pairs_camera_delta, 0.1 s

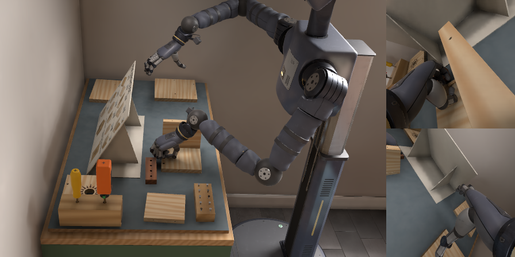R -112 -237 1944, -8 83 55, -87 22 -45, 96, tips 15 -36 106, 21 129 107, 4 130 108, -12 131 105, -30 124 85. L -111 115 1737, -12 83 54, 99 6 12, 9, tips 17 -30 106, 18 -64 108, 6 -43 74, -10 -40 66, -21 -39 60. Base. Camera 1093, 8 -83 -55

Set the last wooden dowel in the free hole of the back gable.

R: position x=+0 y=+0 z=+0 thumb thumb_x=+0 thumb_y=+0 thumb_z=+0 index index_x=+0 index_y=-1 index_z=+1 middle middle_x=+0 middle_y=+0 middle_z=+0 ring ring_x=+0 ring_y=+0 ring_z=+0 little little_x=-1 little_y=+1 little_z=-1 | L: position x=+0 y=+1 z=+1 grip=+1 thumb thumb_x=+0 thumb_y=+0 thumb_z=-1 index index_x=+0 index_y=+0 index_z=+0 middle middle_x=+0 middle_y=+0 middle_z=+0 ring ring_x=+0 ring_y=+0 ring_z=-1 little little_x=+0 little_y=+0 little_z=-1 | base forward=+0 left=+0 turn_left=+0.0
